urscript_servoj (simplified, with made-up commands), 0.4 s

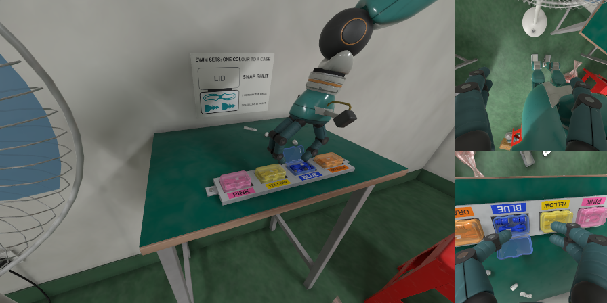R joints 79 109 -104 129 89 -41 -32, 288 -390 42, 9 18 -98, 43 88 20, 60, tips 0 -39 138, 12 38 139, -12 38 139. L joints 152 79 -109 138 -50 76 -15, 259 170 317, 0 0 -100, 0 -100 0, 126, tips 0 75 145, 12 -74 147, -12 -74 147. Torso joints 473. Base. Head -45 31. Camera 171 -64 248, 61 -61 -51, -71 -71 0
right: servoj([1.3777, 1.9058, -1.8171, 2.2517, 1.5591, -0.7193, -0.5530])
right: rq_move(134)
right: set_thumb([0.000, -0.039, 0.138])
right: set_index([0.012, 0.038, 0.139])
right: set_middle([-0.012, 0.038, 0.139])
left: servoj([2.6546, 1.3846, -1.8985, 2.4034, -0.8646, 1.3228, -0.2597])
left: rq_move(0)
left: set_thumb([0.000, 0.075, 0.145])
left: set_index([0.012, -0.074, 0.147])
left: set_middle([-0.012, -0.074, 0.147])
set_torso([0.473])
set_base([0.000, 0.000, 0.0000])
set_head([-0.7859, 0.5397])

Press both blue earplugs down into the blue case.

right: servoj([1.3517, 1.9043, -1.8328, 2.2481, 1.5345, -0.6851, -0.5546])
right: rq_move(133)
right: set_index([0.012, 0.038, 0.138])
right: set_middle([-0.012, 0.037, 0.138])
set_base([0.000, 0.000, 0.0002])
